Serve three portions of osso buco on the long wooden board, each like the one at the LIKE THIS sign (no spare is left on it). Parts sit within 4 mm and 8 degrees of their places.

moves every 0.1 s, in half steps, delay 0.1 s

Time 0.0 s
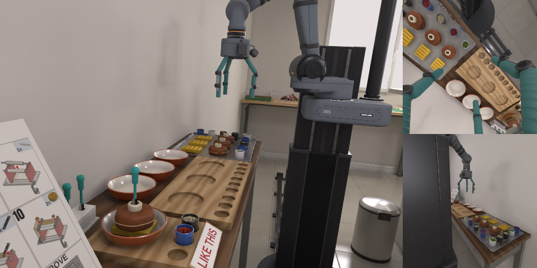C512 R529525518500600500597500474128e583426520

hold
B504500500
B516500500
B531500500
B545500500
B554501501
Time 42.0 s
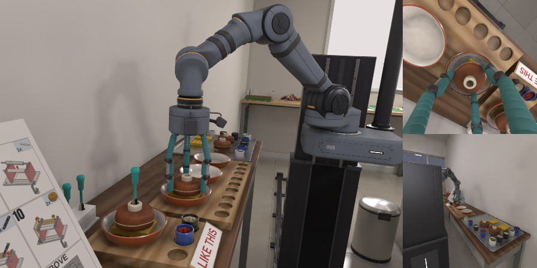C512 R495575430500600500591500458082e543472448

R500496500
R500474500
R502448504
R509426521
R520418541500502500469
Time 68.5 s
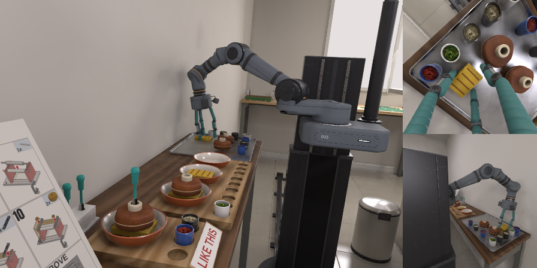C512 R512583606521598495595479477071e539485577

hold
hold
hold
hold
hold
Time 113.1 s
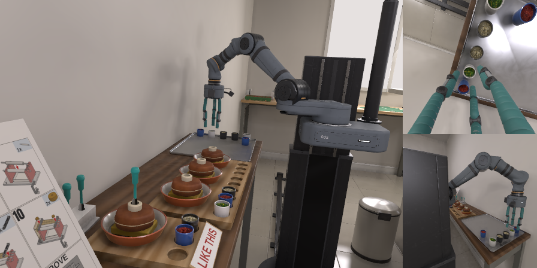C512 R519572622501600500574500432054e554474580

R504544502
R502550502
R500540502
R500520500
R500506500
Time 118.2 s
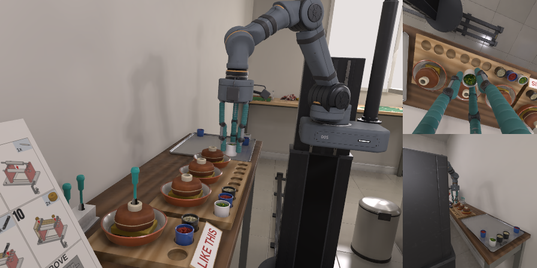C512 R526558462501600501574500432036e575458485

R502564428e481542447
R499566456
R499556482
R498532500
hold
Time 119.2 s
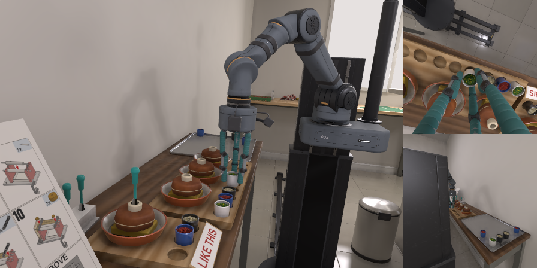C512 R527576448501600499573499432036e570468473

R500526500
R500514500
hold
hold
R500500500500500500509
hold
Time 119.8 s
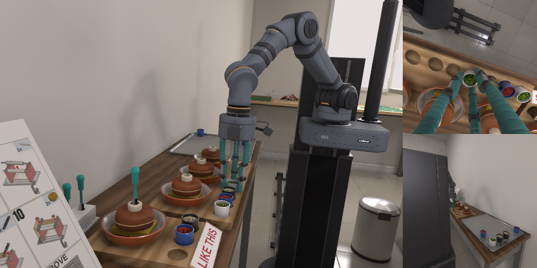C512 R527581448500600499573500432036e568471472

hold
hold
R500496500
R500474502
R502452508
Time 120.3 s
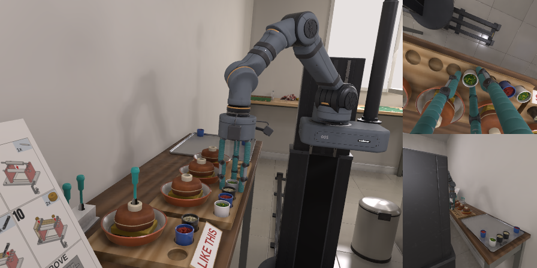C512 R527581448500600499573500432045e568470472

R508448536
R514460565500500498509
R517476591
R522492603
R525498609502500500500
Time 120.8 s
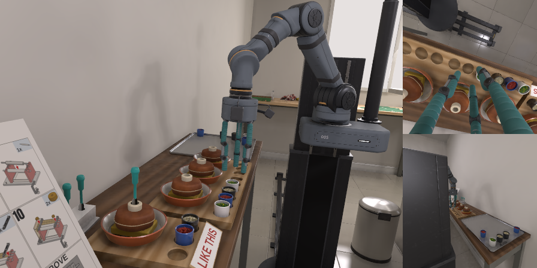C512 R530570464500600499574499432054e575460484

R525500609
R525500609
R523502609
R523502609
R523500609
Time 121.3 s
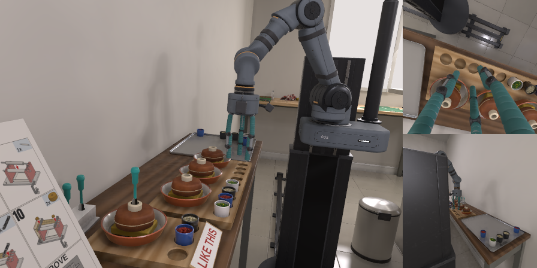C512 R536569490499600498574499432054e579455496

R523500609
R523500609
R523500609
R523500609
R523502611
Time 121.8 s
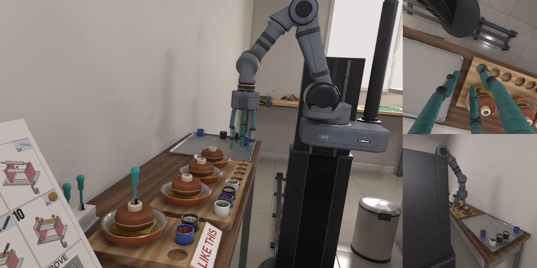C512 R542569520499600498574499432054e581451510

R523502611
R523500609
R523500609
R523500609
R523500611
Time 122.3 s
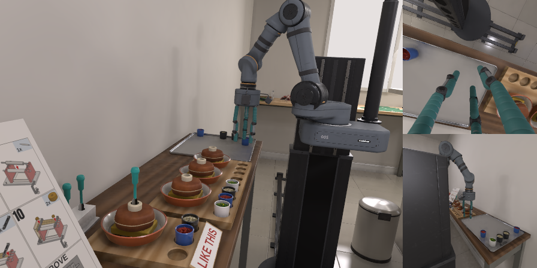C512 R549569550500600499574499432054e579451526

R523500609
R523500609
R523500609
R522500603
R519506583504500500500
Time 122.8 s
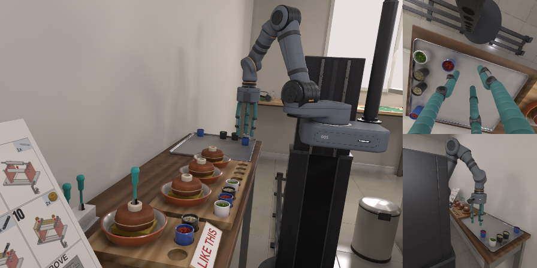C512 R555569580500600499574499432054e577453545

R513512557
R506510528
R500504508
hold
hold
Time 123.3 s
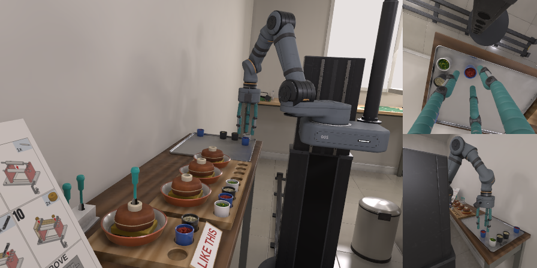C512 R558571593500600500574500432054e576455555

R502522498500500500495e494514508
R502544498e489522519
R500548498
R500538500
R502522500
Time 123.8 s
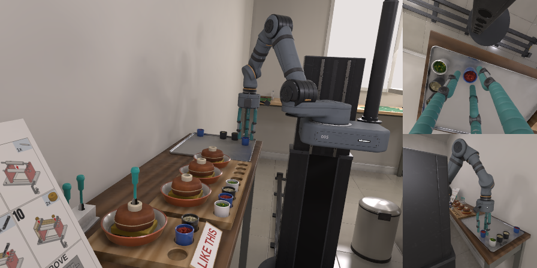C512 R558579593500600500574500432049e574459559

hold
R500500498
R498500500500500500485
hold
R500500500
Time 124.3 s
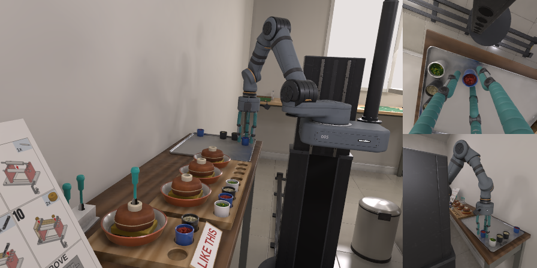C512 R558582593500600500574500432049e574460560

hold
hold
hold
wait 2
R500480492
R497464478
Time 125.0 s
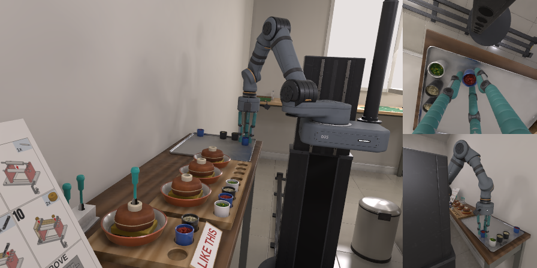C512 R558582593500600500574500432036e573460560

R489468447
R481480415
R478488399
R478492395
R478494395
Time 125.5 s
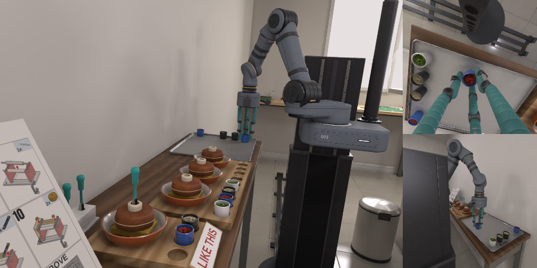C512 R554575573500600501574500432036e576454540

R478496395
R478496393
R478496393
R478494393
R478494395
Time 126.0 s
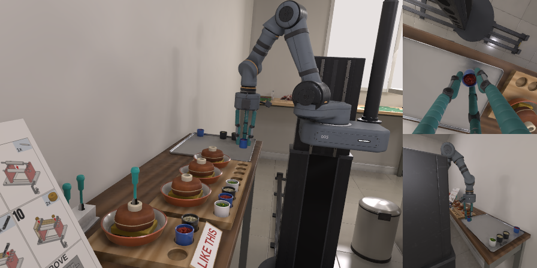C512 R548573547500600501574500432036e578453524

R478494395
R476496395498500500500
R476496395
R478494395
R478494395
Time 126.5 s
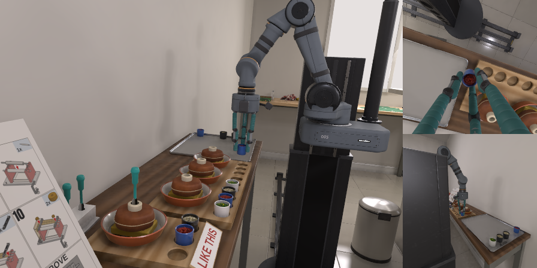C512 R542572518501600501573500432036e579453508

R476494395
R476496393
R476496395
R476494395
R476494395
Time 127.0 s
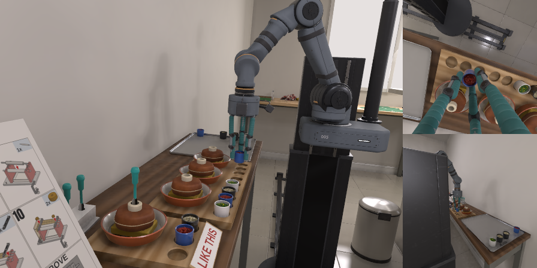C512 R536570486501600501573500432036e578456491

R476496395
R476502399
R481512423
R487522451
R491516479
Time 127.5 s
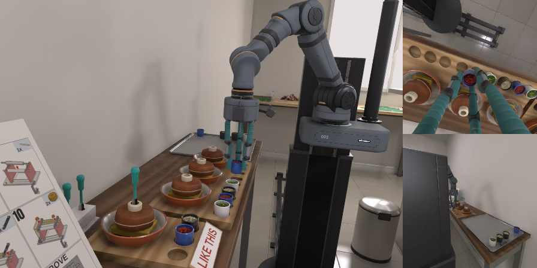C512 R531571462501600501573500432036e574462481

R496506494
hold
hold
hold
hold
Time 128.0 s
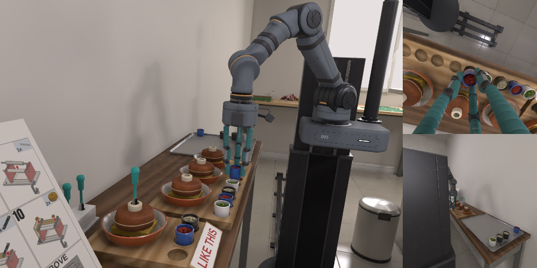C512 R530573459500600500574500432036e573463479

R500516502498500500500
R500534502
R500536500
R498526500
R498512500
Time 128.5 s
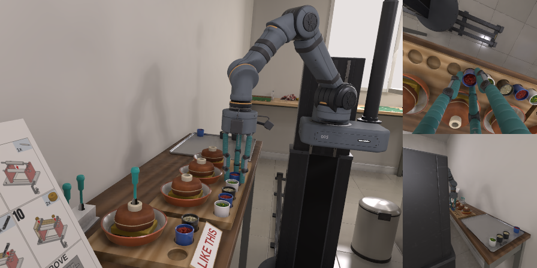C512 R530580459500600499574499432036e570465478

hold
R500500500
hold
R500500500500500500509
hold
hold
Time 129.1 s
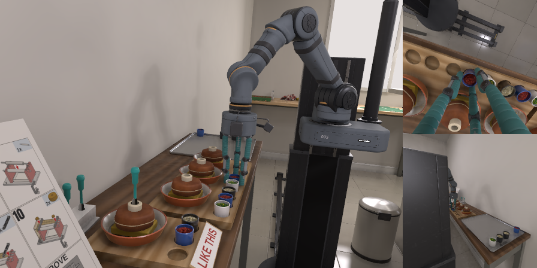C512 R530581459500600499574499432039e570466478

hold
R500494500
R500472502
R500448506
R504434530
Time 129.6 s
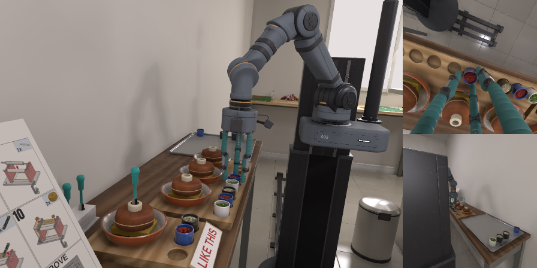C512 R530576460500600499574499432045e571465478

R507436558500500498509
R511456585500500498500
R512478603
R512496607
R514504607
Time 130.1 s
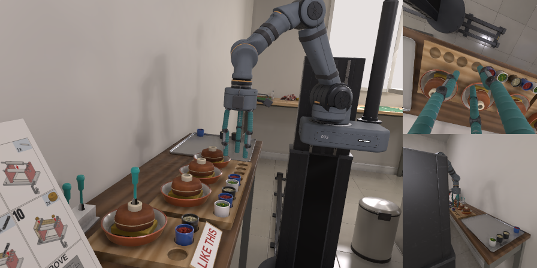C512 R532564480500600498574499432054e578456490

R515506609
R513504609
R513504609
R513506609
R513506609
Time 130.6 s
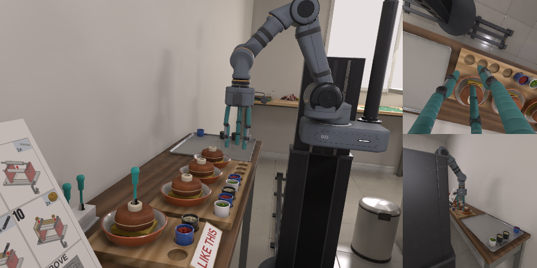C512 R536565509500600498574499432054e580452504

R514504607
R512504607504500500500
R513504609
R512506607
R512506607e487508553
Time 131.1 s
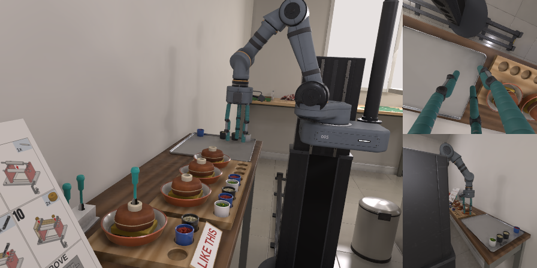C512 R539567539500600499574499432054e577451519

R513504609
R514504607
R513504609
R511504610
R512504607
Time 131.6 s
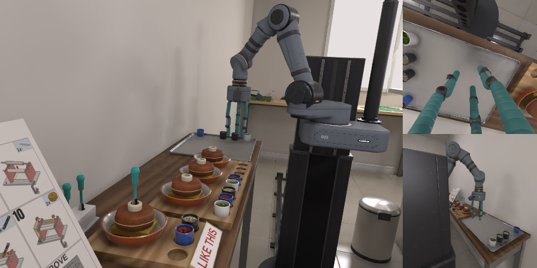C512 R543568569500600499574499432054e573454536

R512504607
R512504607
R512504607
R512506607
R512506603
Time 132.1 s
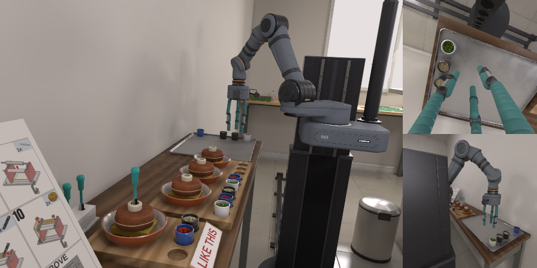C512 R546569599501600499574499432054e570458557

R511512583
R505516556
R502510528
hold
hold
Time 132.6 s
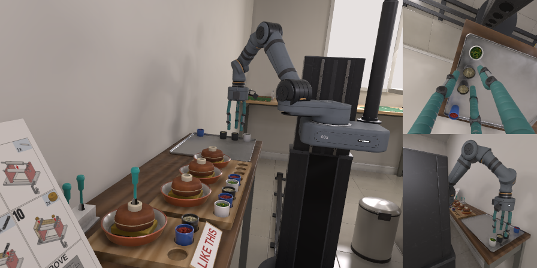C512 R548572615501600499574499432054e569463572

hold
R502522502502500500495
R502542504
R502546504
R502538502
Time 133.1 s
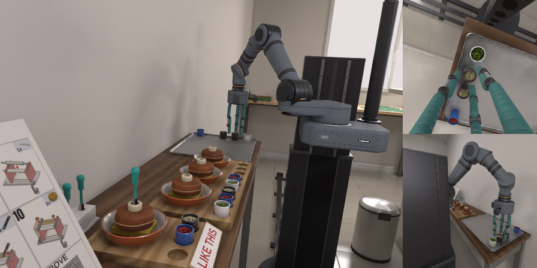C512 R548579616501600500574499433049e568466575

R500522500
hold
hold
R500500500500500502486
hold
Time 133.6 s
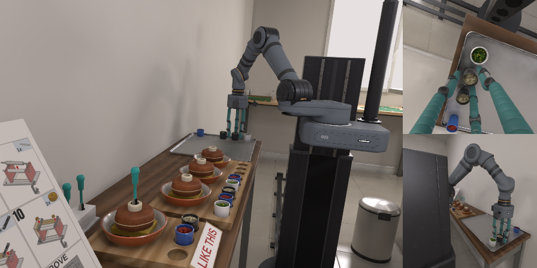C512 R548582616501600500574500432049e567468576

R500500500500500500500
hold
hold
R500500500500500500497
hold
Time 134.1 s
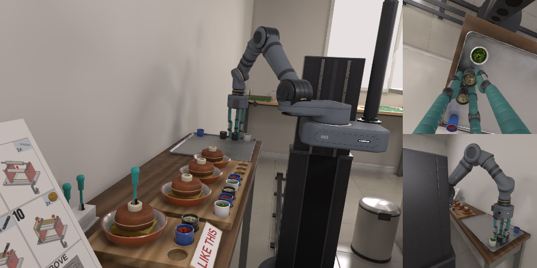C512 R548582616500600500574500432036e568468576

hold
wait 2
R500482492
R499464478
R495466446
R491478414
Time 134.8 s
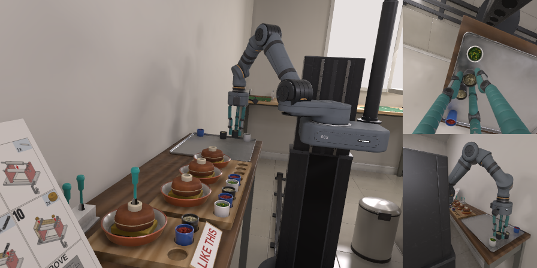C512 R548577612500600500574500432036e568465573

R488486397
R490490392
R490494394
R490494394
R488494393
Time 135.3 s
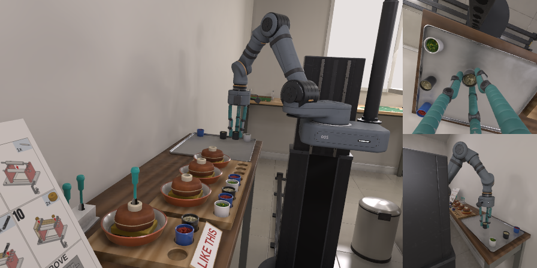C512 R545574584500600501574501432036e570458552

R488494393
R490494394
R490492394
R488492393
R488494393
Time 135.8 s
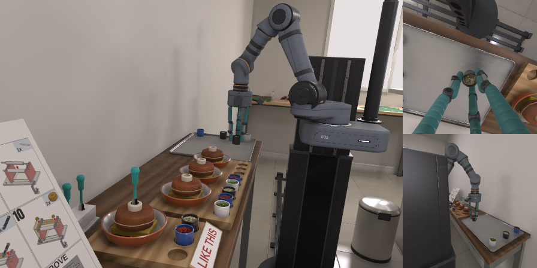C512 R542572555500600501574501432036e573454532

R490494394
R490494394
R490494394
R488494393
R488492393
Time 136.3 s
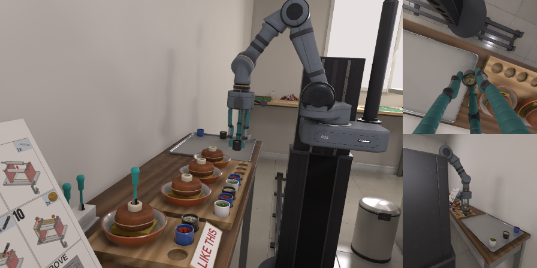C512 R539570526500600501574501432036e577453514

R488492393
R490494394
R488494395498500500500
R488494395
R488494395
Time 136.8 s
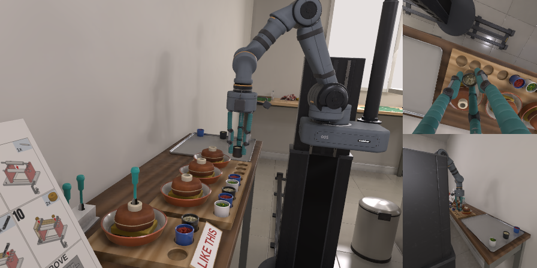C512 R536568496501600501573500432036e579454499

R488498395
R488508401
R492522426
R493532458
R497522484
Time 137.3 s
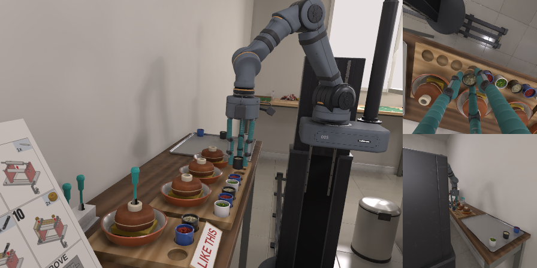C512 R534571472501600501574500432036e577458486

hold
hold
hold
R498518500
R498536500
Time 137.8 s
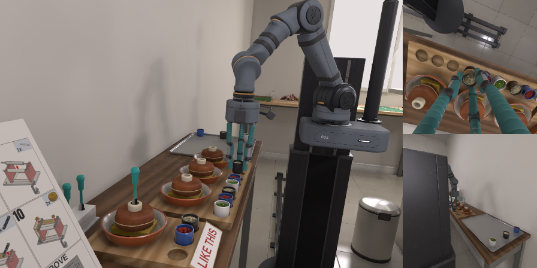C512 R533573471500600500574500432036e575460485

R500538500
R500526500
R502512500498500500500
hold
R500500502
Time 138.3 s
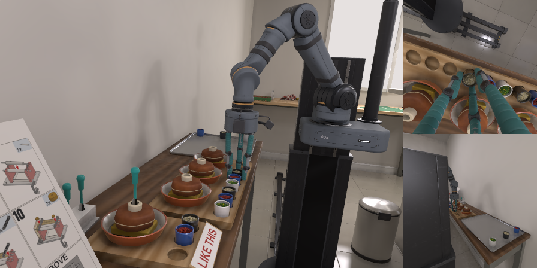C512 R533581471500600500573499432036e571463484

hold
R500500500502500500509
hold
hold
hold
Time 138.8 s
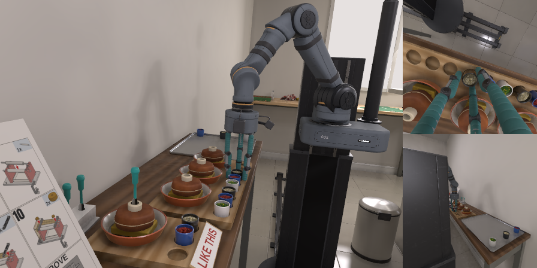C512 R533581471500600500573500432045e571463483

R500496500
R500476500
R500454506
R506450534
R514458563500500500509
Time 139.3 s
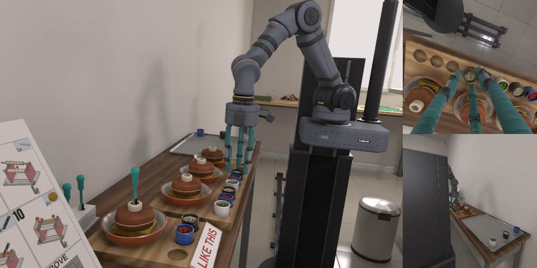C512 R533574472500600500574500432045e574461485

R519476587
R522492601
R522500607500500498500
R522500607
R522500607
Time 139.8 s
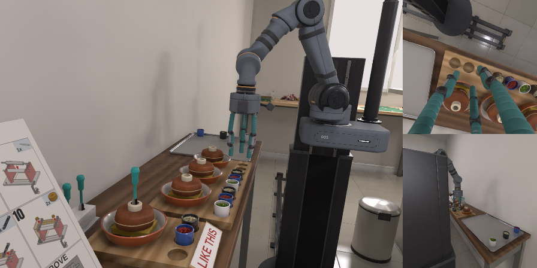C512 R539569497500600499573499432054e580454498

R522500607
R522502607
R522502607
R522500607
R522500607
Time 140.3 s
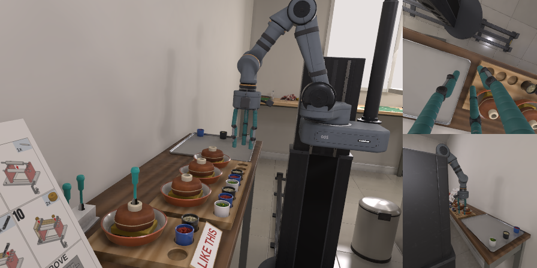C512 R545569526500600499574499432054e582451512

R522502607
R522502607502500500500
R522500607
R522500607
R522500607
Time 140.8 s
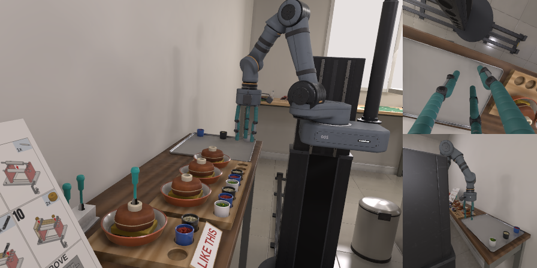C512 R551569555500600499574499432054e580451527

R522500607e492512561
R522500607
R522500605
R520500607
R520500607
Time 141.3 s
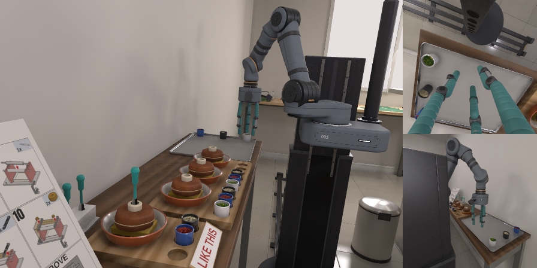C512 R557570584500600499574499432054e577454546

R522500605
R522502601
R517508581
R511514555
R506510528
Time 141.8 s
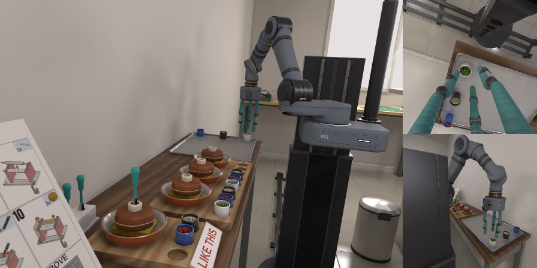C512 R563571610500600499574499432054e577459566

hold
hold
hold
R500522500502500500495
R500542500
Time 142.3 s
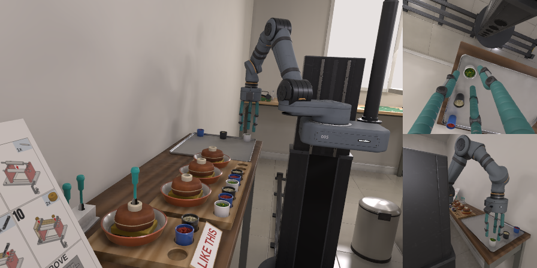C512 R563572612500600500574500432054e577460569

R500546498
R500538500
R500522500
hold
hold
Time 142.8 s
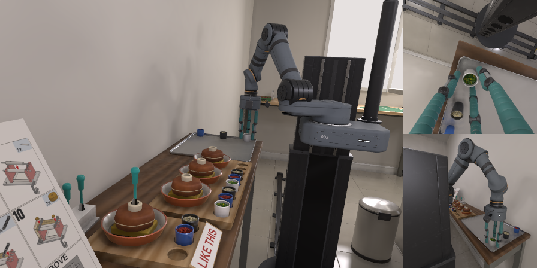C512 R563582612500600500574500432049e575464573

R500500500500500500486
hold
hold
hold
R500500500500500500497
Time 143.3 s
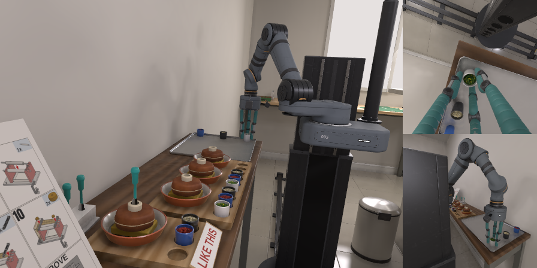C512 R563582612500600500574500432036e575464573

hold
hold
R500480492
R495464476
R489466443
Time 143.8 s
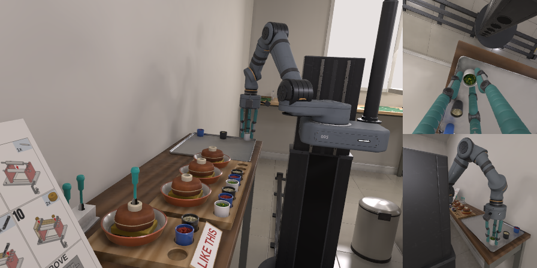C512 R563579611500600500574500432036e576463572

R483480409
R478490393
R477494389
R477496391
R477496391
